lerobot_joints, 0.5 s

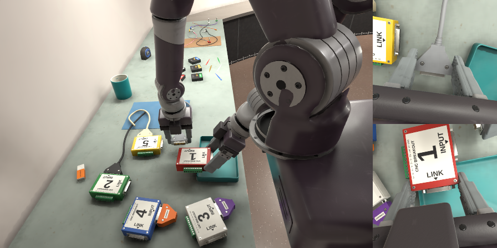R joints -66 62 12 87 -43 -20 23, 235 327 62, 1 58 -81, 100 -4 -2, 69. L joints 46 26 60 81 -112 -8 -110, 335 429 50, 21 2 -98, 5 -100 -1, 54. Torso joints 783. Camera -245 310 555, 79 12 -61, 8 -99 -10
{"right_j1.pos": -65.8, "right_j2.pos": 62.0, "right_j3.pos": 12.4, "right_j4.pos": 87.2, "right_j5.pos": -42.8, "right_j6.pos": -20.1, "right_j7.pos": 23.3, "right_grip.pos": 74, "left_j1.pos": 45.8, "left_j2.pos": 26.1, "left_j3.pos": 59.7, "left_j4.pos": 81.4, "left_j5.pos": -111.6, "left_j6.pos": -8.5, "left_j7.pos": -110.4, "left_grip.pos": 57, "t1.pos": 782.7}

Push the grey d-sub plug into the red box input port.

{"right_j1.pos": -68.6, "right_j2.pos": 73.0, "right_j3.pos": 0.0, "right_j4.pos": 78.9, "right_j5.pos": -63.1, "right_j6.pos": -12.9, "right_j7.pos": 46.3, "right_grip.pos": 63, "left_j1.pos": 50.3, "left_j2.pos": 26.2, "left_j3.pos": 55.9, "left_j4.pos": 84.9, "left_j5.pos": -117.5, "left_j6.pos": -10.0, "left_j7.pos": -113.2, "left_grip.pos": 47, "t1.pos": 782.8}
